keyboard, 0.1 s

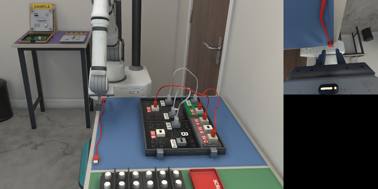R -171 598 1212, -4 61 79, -100 1 -5, 33. Base. Camera 1460, 1 44 90, 100 -2 0

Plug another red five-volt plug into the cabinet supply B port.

> f4 w1
